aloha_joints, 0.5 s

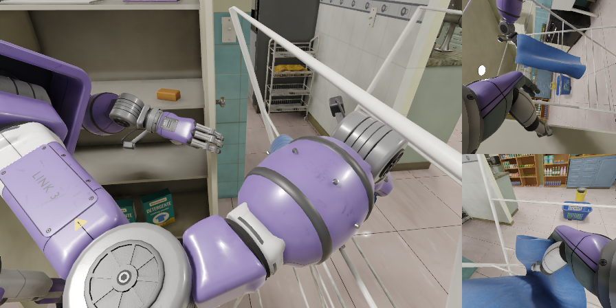R joints -5 72 47 88 -94 63 -139, 450 -556 1004, 29 53 -80, 72 -67 -18, 3, tips 16 33 126, 21 50 125, 4 51 126, -12 48 122. L joints 73 13 -72 112 15 -46 -12, 458 -196 952, 71 -30 -64, 12 94 -31, 77, tips 15 -1 125, 21 -93 125, 4 -93 125, -13 -94 122. Torso joints 424. Camera -21 -641 1342, 68 51 -54, 60 -80 1
[1.268, 0.235, -1.253, 1.958, 0.261, -0.795, -0.206, 0.81, 0.015, -0.001, 0.125, 0.021, -0.093, 0.125, 0.004, -0.093, 0.125, -0.013, -0.094, 0.122, -0.087, 1.260, 0.818, 1.539, -1.633, 1.105, -2.424, 0.03, 0.016, 0.033, 0.126, 0.021, 0.050, 0.125, 0.004, 0.051, 0.126, -0.012, 0.048, 0.122, 0.424]

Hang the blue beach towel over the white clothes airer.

[1.099, 0.081, -1.287, 1.833, -0.272, -0.975, -0.158, 0.81, 0.015, -0.001, 0.125, 0.021, -0.093, 0.125, 0.004, -0.093, 0.125, -0.013, -0.093, 0.122, -0.086, 1.259, 0.819, 1.536, -1.632, 1.107, -2.428, 0.46, 0.015, 0.015, 0.124, 0.021, 0.075, 0.126, 0.004, 0.078, 0.125, -0.013, 0.072, 0.122, 0.424]
